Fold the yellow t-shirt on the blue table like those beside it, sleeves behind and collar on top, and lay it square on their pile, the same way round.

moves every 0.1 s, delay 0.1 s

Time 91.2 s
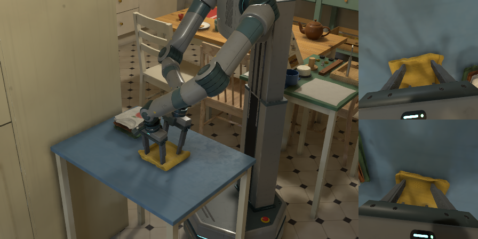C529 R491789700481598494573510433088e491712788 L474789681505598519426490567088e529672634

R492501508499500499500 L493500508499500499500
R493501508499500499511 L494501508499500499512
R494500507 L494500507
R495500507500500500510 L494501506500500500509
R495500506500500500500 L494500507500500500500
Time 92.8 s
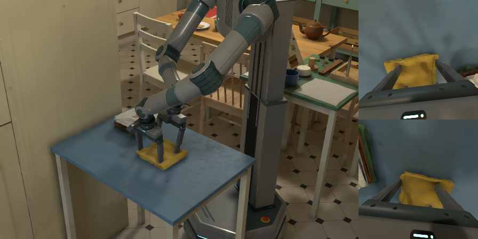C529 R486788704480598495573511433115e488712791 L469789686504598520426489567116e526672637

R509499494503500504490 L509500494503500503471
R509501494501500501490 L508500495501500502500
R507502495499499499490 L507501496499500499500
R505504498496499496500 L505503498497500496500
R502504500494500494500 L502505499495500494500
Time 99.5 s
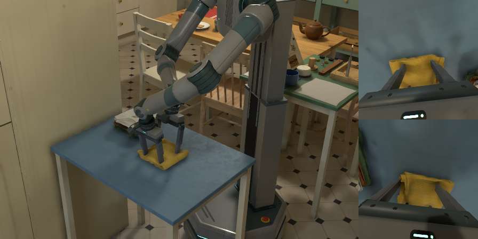C529 R487790704488598488574501433120e487713797 L473790683512599513426500567085e523672639

hold
R500500501500500500497
hold
hold
hold
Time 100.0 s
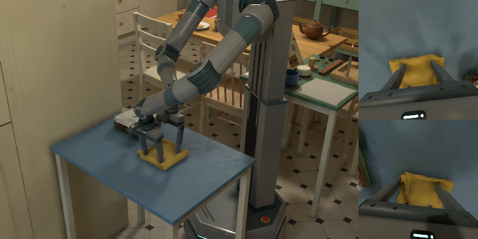C529 R487790704488598487574500433120e487713797 L473790683512599513426500567085e523672639

R500500501501499501500 L503501500
R501500502501498501500 L504501500500499500500
R502500502501497501500 L505501501500498500500
R502500503500497501503 L506501501500497500500
R503500504500496501500 L507501501500496500500
R503500504500496500500 L508501501500495500500
R503500505501495500497 L508501502500495499500
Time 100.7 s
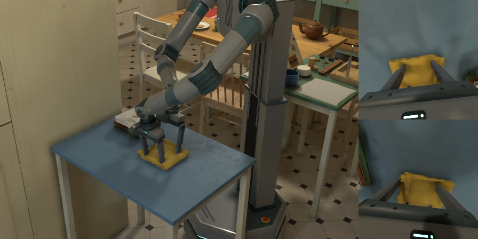C529 R487790705488598487576501435123e487713798 L474790683511599513424500565085e524672638

R502501505501494500500 L508501502500494499500
R501501506500493501500 L508501503500493500500
R500500507500492501500 L509501503500492500500
R500500508500491501500 L509501504500491500500
R499500508501490500500 L509501504500490499500
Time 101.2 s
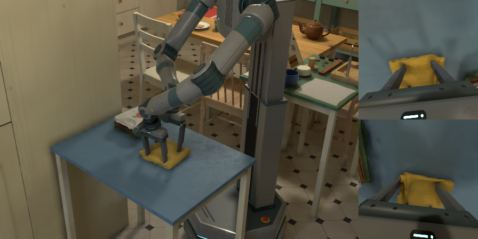C529 R488790706489598486582500442120e485713800 L476790683510599514418500557085e527672636

R498501508501489500500 L509501505500489500500
R497500508501487500503e488492505 L509501505500488500500
R496500509500486501500e487491506 L510501506500487500500e505501497
R496500510500485501497 L510501506500486499500
R495500510500484501500 L510501507500484500500
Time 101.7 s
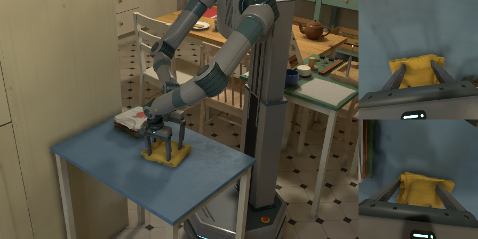C529 R487790709492598484590500457123e481711803 L480790684507599515410500543085e530673634

R494500511501483501500 L510501508500483500500
R493500510501482501500 L511501509500482500500
R493500511500482500500 L511501510500481500500
R492500511500481500500 L512501511500480500500
R493500511500480501500 L513501513501480500500
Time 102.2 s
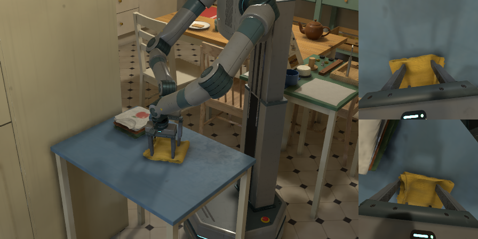C529 R484790713496598483598501480120e476707807 L483790687503599516402500520085e533673632

R493500511500479501503 L513501514501479500500
R493500511500478501500 L513501515500479500500
R494500512500478501497 L514501517500479500500
R495500512500478501500 L514501518500479500500e508510501
R495500512500478501490 L515501519500478500500
